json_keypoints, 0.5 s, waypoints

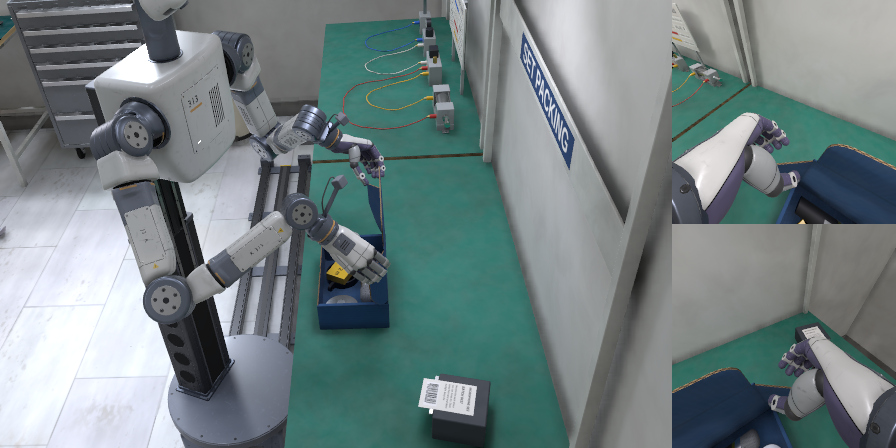R 566 -89 1058, 19 55 -81, 89 -44 -9, 40, tips 15 17 124, 22 74 125, 4 70 124, -12 75 122, -26 79 109. L 447 217 1058, 51 -28 -81, -36 -93 9, 43, tips 15 -16 124, 21 -73 126, 4 -75 126, -13 -75 122, -27 -79 109. Base. Camera 994 -1134 2064, -35 70 -62, 92 39 -7
{"right": {"points": [543.6, -155.1, 1154.9, 539.4, -75.3, 1060.4, 593.2, -102.0, 1054.8], "thumb": [15.0, 16.7, 124.1], "index": [21.6, 74.1, 125.3], "middle": [4.2, 70.0, 124.4], "ring": [-12.4, 75.2, 121.8], "little": [-26.4, 79.3, 108.8]}, "left": {"points": [385.3, 250.4, 1155.2, 435.9, 187.9, 1060.8, 458.3, 246.1, 1055.0], "thumb": [15.2, -16.2, 123.9], "index": [20.5, -72.8, 125.5], "middle": [3.6, -74.9, 125.7], "ring": [-13.2, -75.4, 121.9], "little": [-27.4, -79.0, 108.9]}, "base": [0.0, 0.0, 0.000]}

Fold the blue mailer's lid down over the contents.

{"right": {"points": [599.4, -175.2, 1143.0, 574.1, -103.0, 1045.0, 638.4, -110.0, 1044.6], "thumb": [15.1, 16.3, 124.3], "index": [20.6, 77.1, 125.5], "middle": [4.2, 76.8, 125.5], "ring": [-12.4, 76.9, 121.7], "little": [-27.6, 79.8, 108.9]}, "left": {"points": [412.7, 302.8, 1143.6, 442.8, 232.7, 1045.4, 485.7, 282.0, 1045.1], "thumb": [15.0, -16.4, 124.2], "index": [20.5, -76.5, 125.6], "middle": [3.6, -76.8, 125.4], "ring": [-13.2, -77.0, 121.7], "little": [-28.0, -80.3, 109.0]}, "base": [-0.1, 0.1, 0.000]}
